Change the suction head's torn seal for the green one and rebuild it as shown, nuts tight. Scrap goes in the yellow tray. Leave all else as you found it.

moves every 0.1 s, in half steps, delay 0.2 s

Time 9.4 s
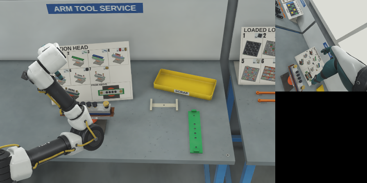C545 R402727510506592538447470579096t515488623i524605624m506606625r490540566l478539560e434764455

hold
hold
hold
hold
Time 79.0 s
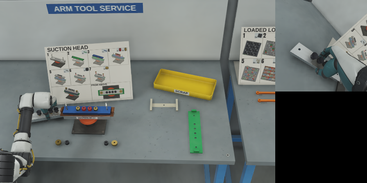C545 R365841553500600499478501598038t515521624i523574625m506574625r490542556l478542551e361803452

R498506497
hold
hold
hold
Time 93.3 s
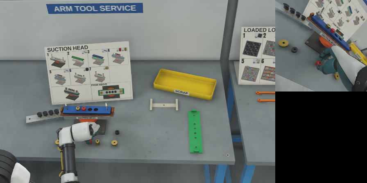C545 R420841510500600502504498600012t515535625i524562625m506561625r490543556l478542551e414810407

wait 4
R498498501
hold
hold
hold
Rt500507498i499497499m500496499
Rt500499500i500499500m500499500
Rt500498500i500502500m500502500
Rt500496500i500504500m500504500
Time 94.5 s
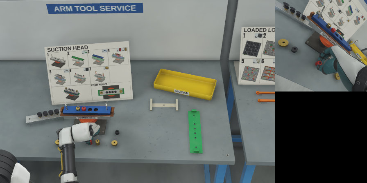C545 R420841510500600502504498600013t515534625i524562625m506561626r490543556l478542551e414811407

Rt500489499i500512500m500511499r500499502l500499501
R498494501t500488499i500512500m500511499r500497503l501498505
R497484499t500492499i500505500m500506500r500499505l500498504
R498470501i500499500r500499504l501498504
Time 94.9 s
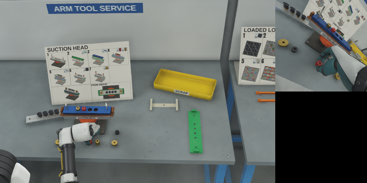C545 R420841510500600502504498600032t515525625i524572625m506570625r490542557l478541552e414811407

R497446509r500501505l500499504
R493422519t500501500r500499505l501500504
R490412536498500501500r500499504
R487412552497500499500r500499503
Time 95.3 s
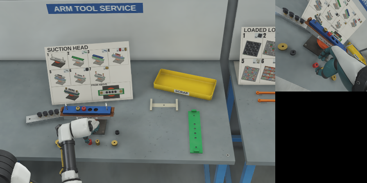C545 R420831512500600502504498600035t515522624i524571625m506572625r490541563l478539558e417809411

R481422568l500500501
R479434579
R478454585
R479472584498500501500
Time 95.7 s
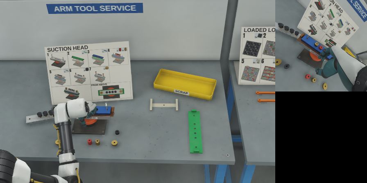C545 R417815526500600501505499600034t515523624i524571625m506572625r490540566l479539559e408807433

R483492567
R489506541
R495508518
hold
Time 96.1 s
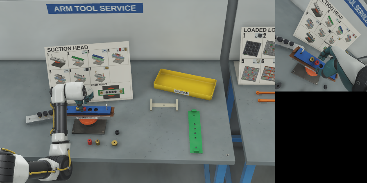C545 R413813540499600500505500600034t515523624i524571625m506572625r490540566l478539559e398803448

hold
hold
hold
R496514498502500499500t500504500i500496500m500495500
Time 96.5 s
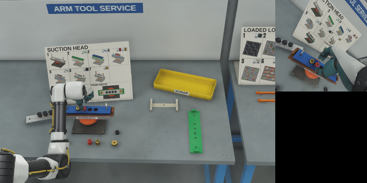C545 R414814541499600500505500600034t515523624i524571625m506572625r490540566l478539559e398803448

R498526497503500498500
R498520497i500496500m500495500
Rt499503500i500496500m500495500
Rt499503500i500496500m500495500
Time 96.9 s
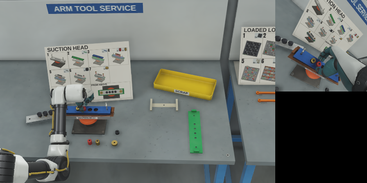C545 R413818541500600501505498600026t516526624i524567625m506567625r490540566l478539559e397804446

Rt500503500i500496500m500495500
Rt500503500i500496500m500495500
Rt500503500i500496500m500495500
Rt500503500i500496500m500495500
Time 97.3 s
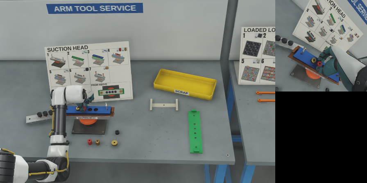C545 R413818541500600502505498600018t515529624i524563625m506561626r490540566l478539559e397805446

Rt500499500i500496500m500499499
Ri500495500m500500499
Ri500495500
R498498497t500504499i500500499m500497499
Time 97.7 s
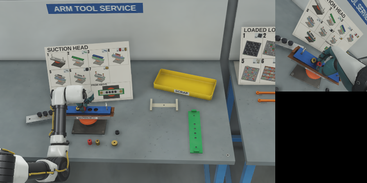C545 R413818541500600502505498600015t515529624i524558625m506560625r490540566l478539559e397804446

R498496497t501509499i499498499m500495499r500500498l501500499
R499482498t501509498r500500497l501500497
R499466496t501509498i499496499m500495498
R497464481t500508498r500500497
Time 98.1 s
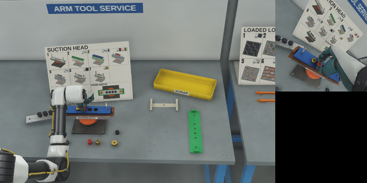C545 R413817541500600502505498600013t515531624i524558625m506559626r490540565l479539558e397804447

R494474458i499496498r500500497l500500498
R491494433l500500498
R491514415r500500497l500501498
R491538412t500509498m499494498r500500497l501501498
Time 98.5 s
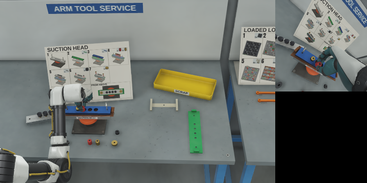C545 R413812533501600502505498600012t515531624i524557625m507559625r490540561l479540555e401806441

R493558418t500511497i499496499m499494497l500501498
R493574432t501512496m499493497r500501497l500501498
R493582447l500500498
R494576466t500510497m500494498l500501498
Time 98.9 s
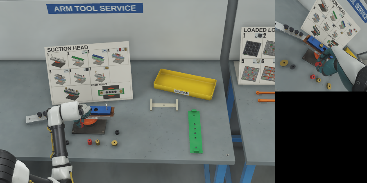C545 R412824516501600502505498600012t515531624i523557625m506558625r490540558l479541553e406812420

R494566480t500507498i500497499m500495498r499501499
R496552491
R499534498r499502499
R498518501t499508498
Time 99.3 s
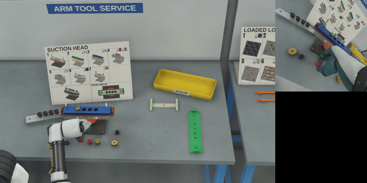C545 R411839510500600502505498600012t515531624i524557625m506558625r490541556l478542551e403815410

hold
hold
R499498498t500509498i499497499
Rt500508498i499498499m500496498
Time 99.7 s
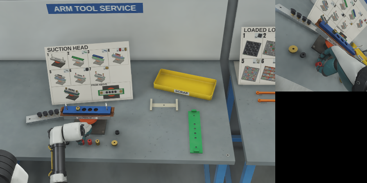C545 R411841511500600502504498600012t515531624i524557625m506558625r490543556l478542551e402815410

Rt500503500i500499500m500498500
R498500501t500499500i500501500m500501500
Rt500496500i500503500m500503500
Rt500495500i500505500m500505500
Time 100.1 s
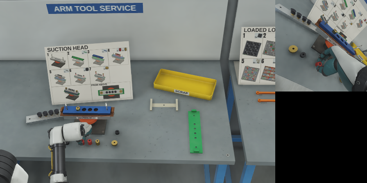C545 R411841511500600502504498600013t515530624i524558625m506559626r490543556l478542551e403815410

Rt500489500i501514500m500513500r500500503l500498504
R497494499t500494500i500512500m500511500r500499504l500499503
R497484499t500497500i500508500m500507499r500498507l501498506
R498470501m500501500r500499504l501500503
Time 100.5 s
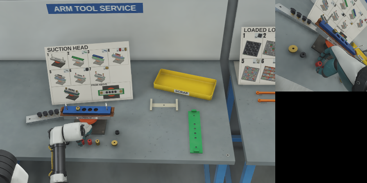C545 R411842511500600502505498600033t515521624i524569625m506570626r490542558l478540553e402815410

R497444509r500501504l500500503
R495422518r500500502l500500502
R492412534r500500502
R490414550
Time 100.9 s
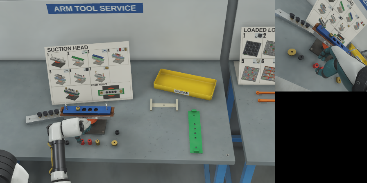C545 R411831512500600502505498600034t515522624i524571625m506571626r490542563l478540557e405814414

R487422567497500499500r500500501l501500501
R486434579r500499501
R484452588
R485472585r500499501l500499501
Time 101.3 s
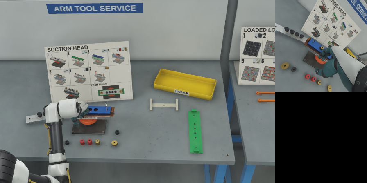C545 R409815526500600501505499600034t515522624i524571625m506571626r490541565l479540559e398810436

R488492564500500500500
R492506542
R495508518
hold
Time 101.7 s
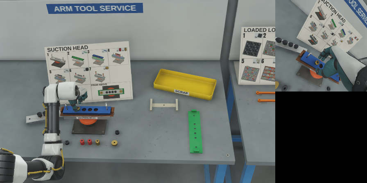C545 R407813540500600500505500600034t515522624i524571625m506571626r490540566l478539560e391804449

hold
hold
hold
hold
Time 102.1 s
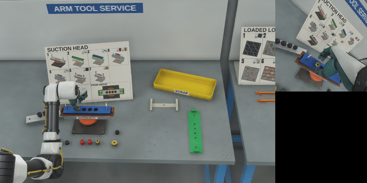C545 R406814541500600500505500600034t515522624i524571625m506571626r490540566l478539560e391804450

hold
hold
R499496496
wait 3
R497514499502500499500t500505500i500496500m500494500
R498528497
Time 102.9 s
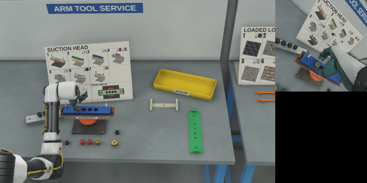C545 R407814541500600500505500600034t515522624i524571625m506571626r490540566l478539560e391804449

R498522497503500501500t500505500i500496500
Rt500504500i500496500m500494499
Rt500504500i500496500m500494500
Rt500504500i500496500
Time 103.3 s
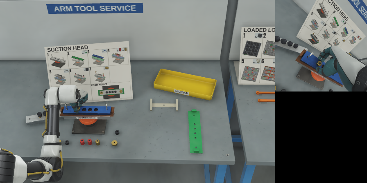C545 R407818541500600502505498600024t515527624i524567625m506565626r490540566l478539560e391806447

Rt500504500i500496500m500495500
Rt500504500i500496500m500494500
Rt500499500i500496500m500499499
Rt500499500i500495500
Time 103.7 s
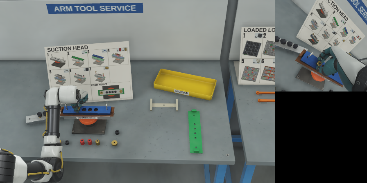C545 R407818541500600502505498600016t515531625i524562625m506560626r490540566l478539560e391806447

Ri500495500
Rt500505499i499500500m500497499
Rt501510498i499498499m500495499r500500499l501501498
R498494497t501514496i498496498m500493498r500500497
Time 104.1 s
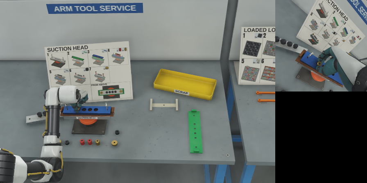C545 R407818541500600502505498600015t515529625i525558626m506560625r490540566l478539560e391806447

R498480497t501510497m500495498l501500497
R497466495r500500497l501500497
R495464482t500508498m500494498r500500497
R492474460m500495498r500500497l500500498
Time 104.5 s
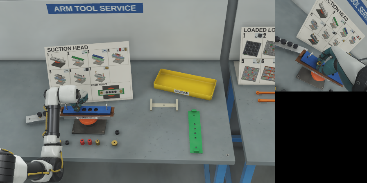C545 R407816541500600502505498600012t515532624i523560626m506559625r490540563l479539557e391805448

R489494433r500500497l500500498
R486514415
R484538412t500511497m500494497r500501497l500501498
R486558418t500513496i499494498l500501498
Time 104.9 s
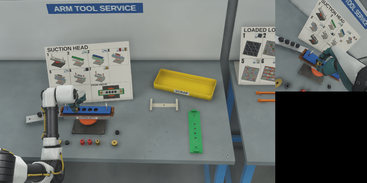C545 R405813531500600502505498600013t515531624i523559625m506558625r490540560l479539554e393810438

R488574431t500511497i499495498r500501498l500501498
R489582445t500509498i500496499m500495498r500501498
R491576465l500501499
R495566482r500501499l500501499
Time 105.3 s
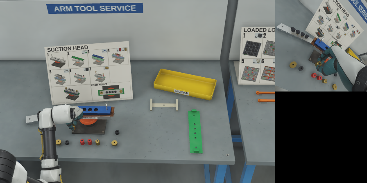C545 R403826514500600502505498600012t515532624i523559625m506558625r490541557l478540552e393817418

R497552492r500502499
R498536497
R497518499
hold
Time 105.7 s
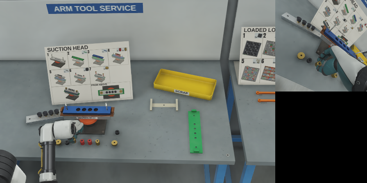C545 R402840511500600502505498600012t515531625i524559625m507558625r490542556l478542551e391818411

hold
Rt500507498i499497499m499496498
Rt500502500i500499500m500499500
Rt500499500i500501500m500501500
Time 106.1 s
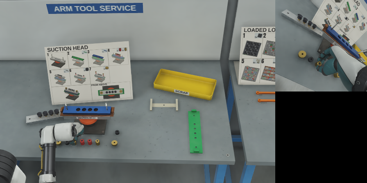C545 R402841511500600502505498600012t515531625i524559625m507558625r490543556l478542551e391818411

Rt500497500i500503500m501503500
Rt500495500i500505500m500505500
R499496498t500484499i500518499m500519499r500498504l500499504
R499486498t500479500i500524500m500525500r500499504l500499503
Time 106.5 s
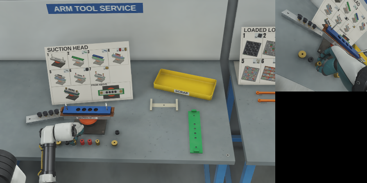C545 R402841511500600502505498600017t515529625i524561626m507560626r490543556l478542551e391818411

R498470501t500483500m500520500r500498507l501498506
R500442507t500491500i499510500l500500503
R506418516r499500504l500500503
R516406535r500500502l500500502
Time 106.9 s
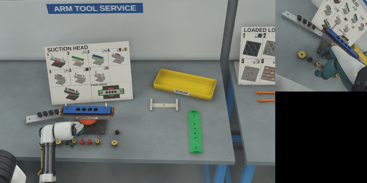C545 R402838511500600502505498600060t515509625i524584626m507584626r490541561l478540556e392818413

R526410553497500499500r500500502
R535426570
R540442584r500500502l501500501
R542466587
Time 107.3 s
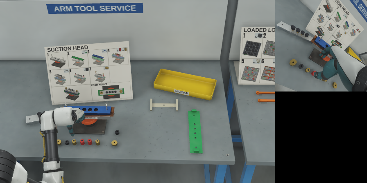C545 R406819519500600501505499600062t515508625i523585625m507585626r490541565l478540558e399812431

R540484581500500500500
R529506558l500499501
R516518535
R504516514
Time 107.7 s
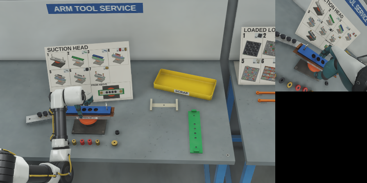C545 R415814537500600500504500600062t515508625i523585625m507585626r490541566l479540559e401803446

hold
R498498497
hold
hold
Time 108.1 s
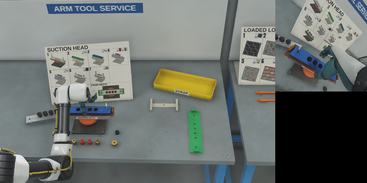C545 R417817540500600500504500600062t515508625i523585625m507585626r490541566l479539560e401803446

hold
R499514498t500504500i500495500m500495500
R498528497502500499500
R498522497t500504500i500495500m500495500
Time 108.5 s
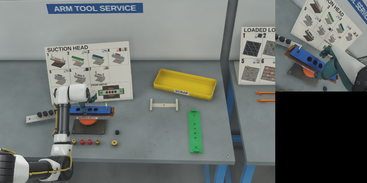C545 R417818540500600500505500600061t515509625i523584625m507584626r490541566l479539560e401803446

R499504498503500501500t500504500i500495500m500495500
Rt500504500i500495500m500494500
Rt500504500i500495500m500494500
Rt500504500i500495500m500494500
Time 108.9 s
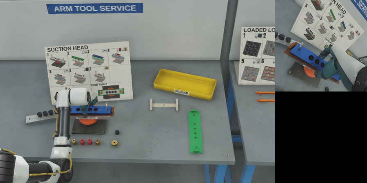C545 R417821540500600502504498600049t515514625i523578625m507577626r490541566l479539560e401805444

Rt500504500i500495500m500499500
Rt500504500i501500500
Rt500505500i500501500
Rt500506499i500496499m499495498r500500499l500500499
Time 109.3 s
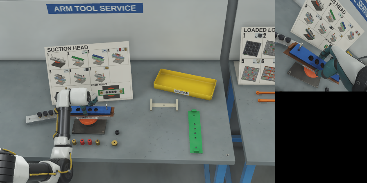C545 R417821540500600502504498600042t515517625i524574626m507575626r490541566l479539560e401805444

Rt501515497i499489498m499489497r500500497l501501498
Rt502525493i498483496m499484495l501500497
R496496498t502527492m500484495r500500497l501501497
Rt502528492i498484496m500484495r500500497
Rr500500497l500500498
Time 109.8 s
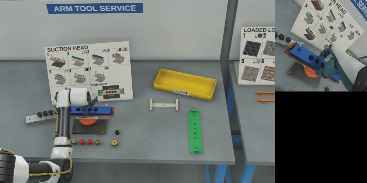C545 R417821540500600502504498600038t515520624i523573625m506573625r490541563l479539557e400805444

Rr500500497l500500498
Rr500500497l500500498
R498494497
R498490497r500501497l500501498
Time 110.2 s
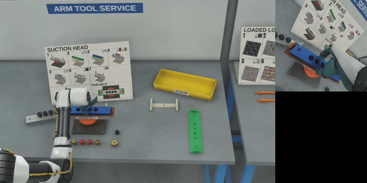C545 R417821540500600502505498600038t515520624i523573625m507573625r490540560l479540554e400805444

R498486497
R497480499
R499468498r499501498l500501498
R498454497
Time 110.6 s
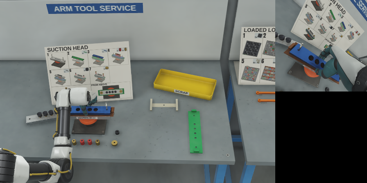C545 R417820540500600501504499600038t515520624i523573625m507573625r490541557l479541552e401804445

R499448498
R499444498
R498444497
R500442500
